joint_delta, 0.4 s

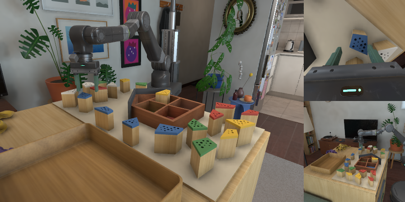R joints 3 59 34 0 87 -23, 759 -97 112, 0 0 -100, 35 -94 0, 69. Torso joints 432. Base. Camera 1394 466 354, -87 -35 -35, -38 93 2

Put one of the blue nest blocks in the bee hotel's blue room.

R508513487496497479500
